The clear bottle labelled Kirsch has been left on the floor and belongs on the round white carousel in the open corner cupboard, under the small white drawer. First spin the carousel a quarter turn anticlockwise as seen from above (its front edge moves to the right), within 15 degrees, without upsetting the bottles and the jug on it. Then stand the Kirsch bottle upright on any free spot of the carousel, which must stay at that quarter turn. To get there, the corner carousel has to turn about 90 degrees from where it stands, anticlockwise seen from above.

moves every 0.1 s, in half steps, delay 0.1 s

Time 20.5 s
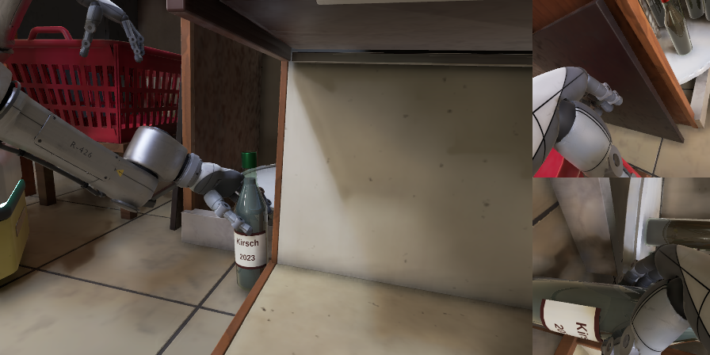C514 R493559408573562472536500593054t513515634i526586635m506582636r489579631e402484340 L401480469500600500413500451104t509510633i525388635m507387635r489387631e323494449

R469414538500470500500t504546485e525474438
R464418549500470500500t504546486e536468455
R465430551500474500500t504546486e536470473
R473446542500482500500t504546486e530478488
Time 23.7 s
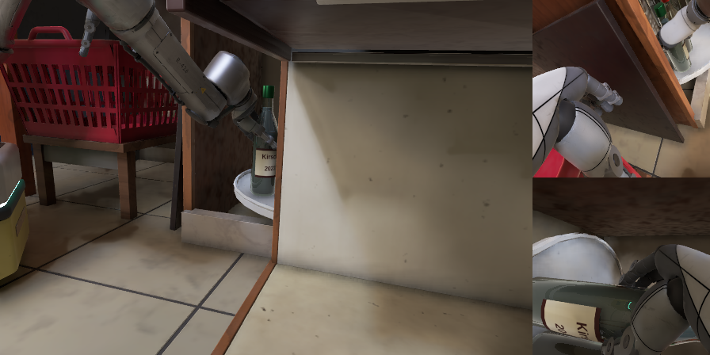C514 R498530465567569527463499593054t513514634i525586635m506582635r489579631e432456363 L401480469500600500413500451104t509510633i525388635m507387635r489387631e323494449

Rt500499500i500501500m500501500r500501500
hold
Ri500501500m500501500r500501500
Rt500499500r500501500
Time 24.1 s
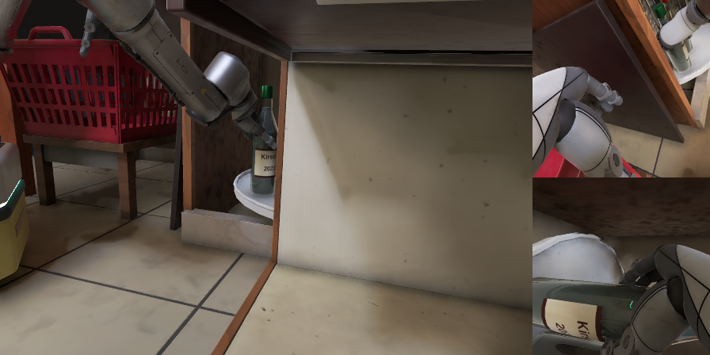C514 R498530465567569527463499593058t512512634i525589635m506584636r489579631e432457363 L401480469500600500413500451104t509510633i525388635m507387635r489387631e323494449

R500498498t500498500i500502500m500502500r500503500
Rt499495500i500506500m500506500r500508500
Rt499494500i500510500m500509500r500512500
Rt499494500i499511500m500510500r500514500
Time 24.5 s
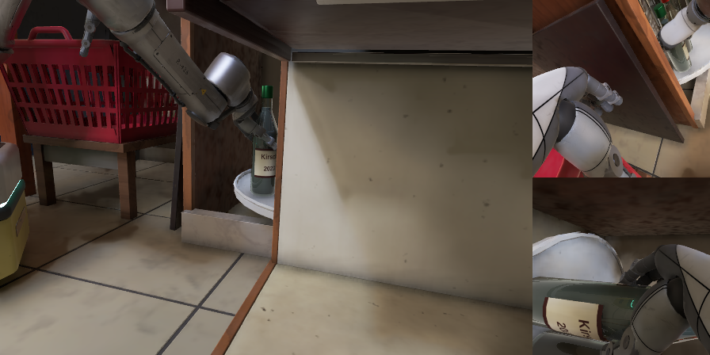C514 R498530465567569527463499593065t512509634i525593635m506588636r488585631e432457363 L401480469500600500413500451104t509510633i525388635m507387635r489387631e323494449

Rt499493500i499510500m500511500r500513500
Rt499492500i500509500m500511500r500512500
Rt499492500i500508500m500509500r500510500
Ri500504500
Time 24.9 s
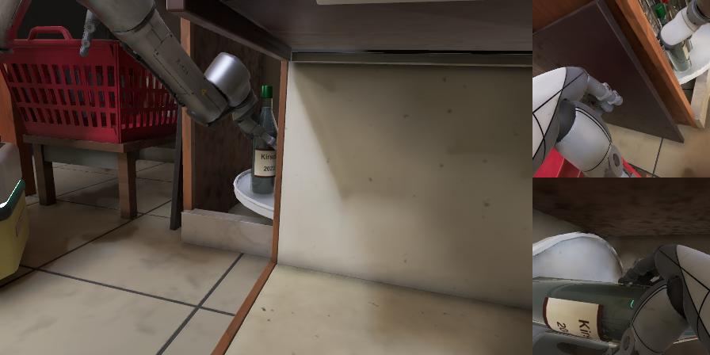C514 R498530465567569527463499593088t510500634i525606636m506601636r488602631e432457363 L401480469500600500413500451104t509510633i525388635m507387635r489387631e323494449

Ri500499500
R491492498
R480486493i500498500
R465486486i500498500
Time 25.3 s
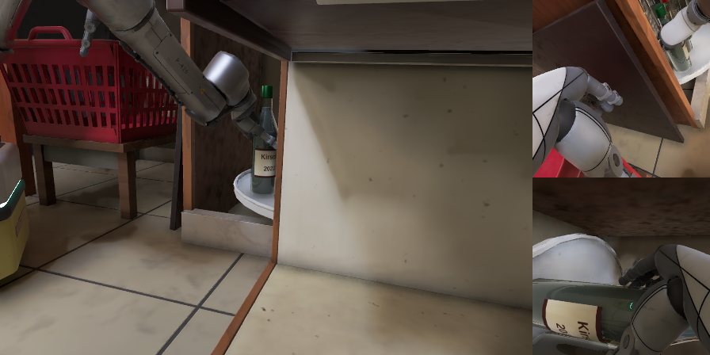C514 R496529464567569527463499593093t510496634i525607636m506605636r488606631e433456360 L401480469500600500413500451104t509510633i525388635m507387635r489387631e323494449

R447488479
R434490463
R427490447
R436494429
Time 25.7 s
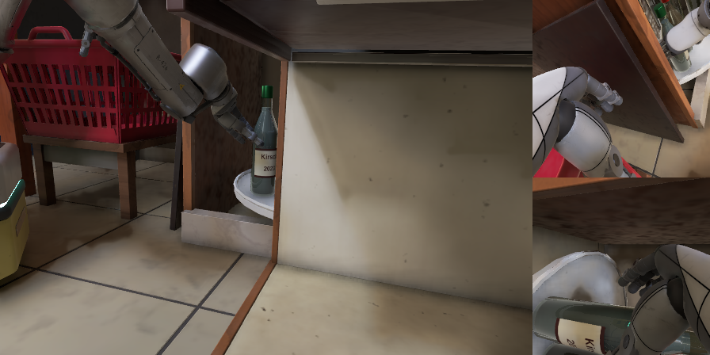C514 R485527458567569527464499593092t510496634i525605636m506605636r488606631e433457350 L401480469500600500413500451104t509510633i525388635m507387635r489387631e323494449

R451498413
R461502414
R470502424
R480502445
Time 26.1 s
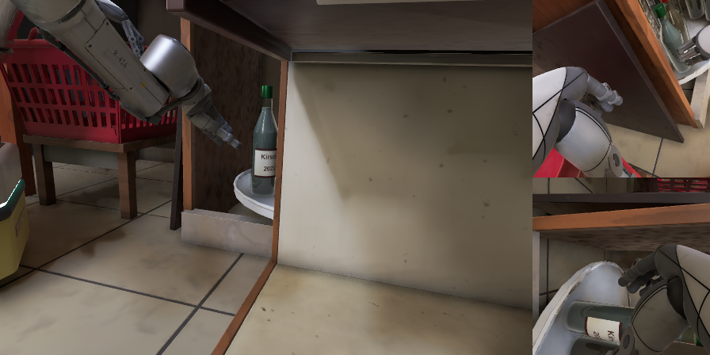C514 R474527438567569527464499593092t510496634i525605636m506605636r488606631e428459325 L401480469500600500413500451104t509510633i525388635m507387635r489387631e323494449

R488502468
R493502485
hold
hold
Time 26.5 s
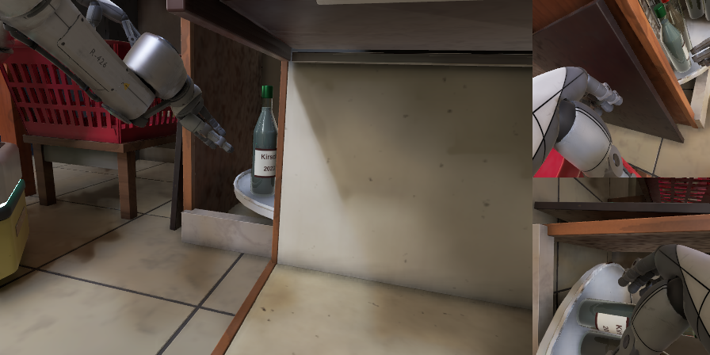C514 R472528434567569527463499593092t510496634i525605636m506605636r488606631e427459321 L401480469500600500413500451104t509510633i525388635m507387635r489387631e323494449

hold
hold
hold
R498498500
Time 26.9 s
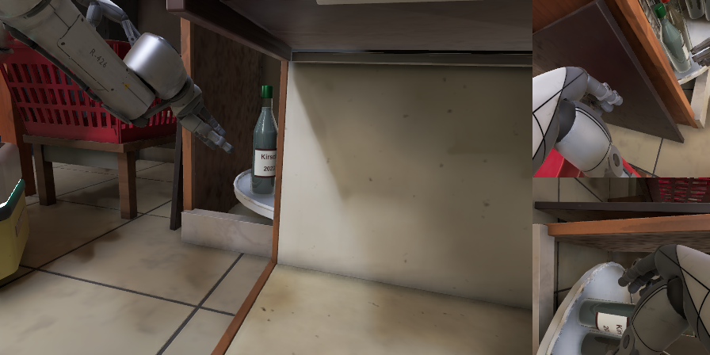C514 R472528434567569527463499593092t510496634i525605636m506605636r488606631e427459321 L401480469500600500413500451104t509510633i525388635m507387635r489387631e323494449

hold
hold
hold
hold
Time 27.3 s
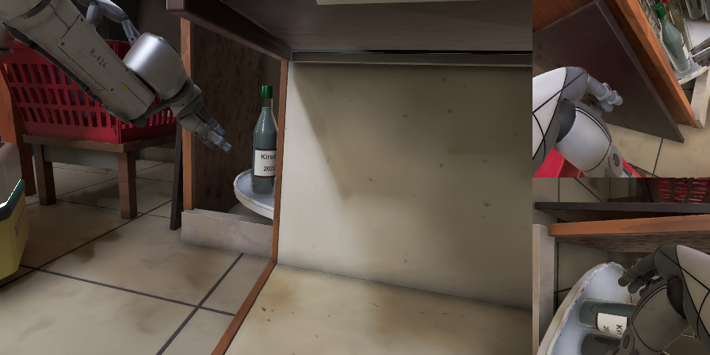C514 R472528434567569527463499593092t510496634i525605636m506605636r488606631e427459321 L401480469500600500413500451104t509510633i525388635m507387635r489387631e323494449

hold
hold
hold
hold
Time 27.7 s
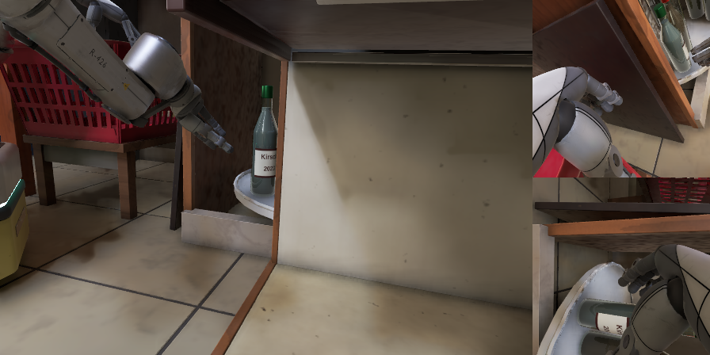C514 R472528434567569527463499593092t510496634i525605636m506605636r488606631e427459321 L401480469500600500413500451104t509510633i525388635m507387635r489387631e323494449

hold
hold
hold
hold
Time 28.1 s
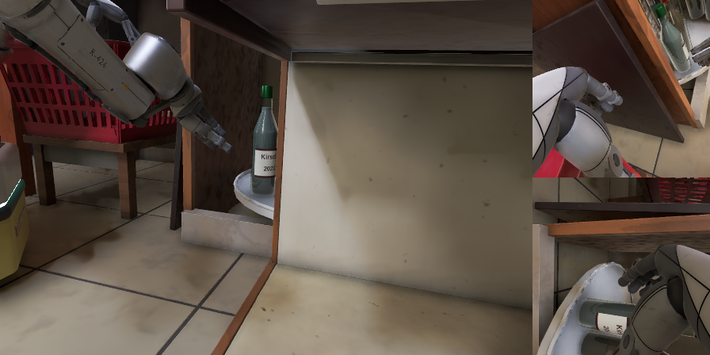C514 R472528434567569527463499593092t510496634i525605636m506605636r488606631e427459321 L401480469500600500413500451104t509510633i525388635m507387635r489387631e323494449

hold
hold
hold
hold
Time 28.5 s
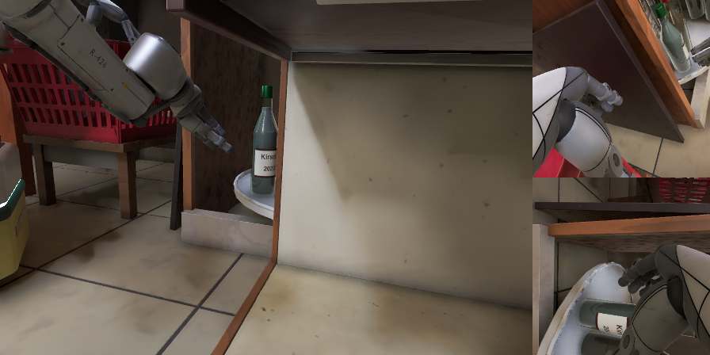C514 R472528434567569527463499593092t510496634i525605636m506605636r488606631e427459321 L401480469500600500413500451104t509510633i525388635m507387635r489387631e323494449

done
